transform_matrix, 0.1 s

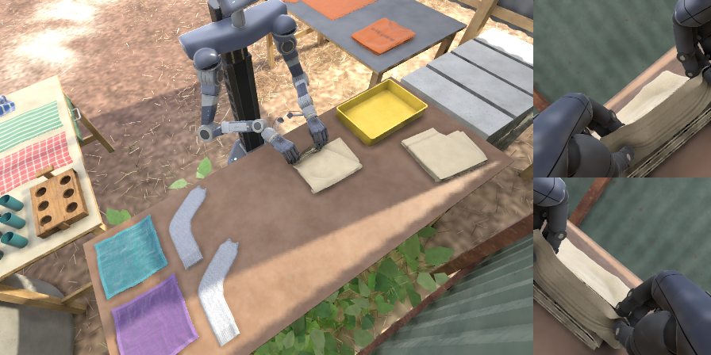R 541 -42 841, 52 16 -84, 81 22 54, 0, tips 16 50 121, 22 60 127, 3 55 125, -13 51 122, -27 53 109. L 538 98 841, 54 -13 -83, -81 20 -56, 0, tips 17 -46 121, 21 -61 126, 4 -59 125, -13 -54 122, -28 -56 110. Base. Camera 1219 -494 1959, -50 21 -84, 51 85 -9
right matrix: -0.271 0.809 0.522 0.541 0.963 0.221 0.156 -0.042 0.011 0.544 -0.839 0.841; gripper: 0.000; thumb: 0.016 0.050 0.121; index: 0.022 0.060 0.127; middle: 0.003 0.055 0.125; ring: -0.013 0.051 0.122; little: -0.027 0.053 0.109
left matrix: -0.237 -0.805 0.544 0.538 -0.971 0.197 -0.133 0.098 0.000 -0.560 -0.829 0.841; gripper: 0.000; thumb: 0.017 -0.046 0.121; index: 0.021 -0.061 0.126; middle: 0.004 -0.059 0.125; ring: -0.013 -0.054 0.122; little: -0.028 -0.056 0.110
base: 0.000 0.000 0.000

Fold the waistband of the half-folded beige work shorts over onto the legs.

right matrix: -0.270 0.810 0.521 0.541 0.963 0.221 0.156 -0.043 0.011 0.544 -0.839 0.840; thumb: 0.017 0.057 0.118; index: 0.020 0.045 0.121; middle: 0.004 0.053 0.123
left matrix: -0.237 -0.806 0.543 0.539 -0.972 0.196 -0.133 0.098 0.000 -0.559 -0.829 0.840; thumb: 0.017 -0.055 0.117; index: 0.021 -0.049 0.122; middle: 0.004 -0.055 0.123
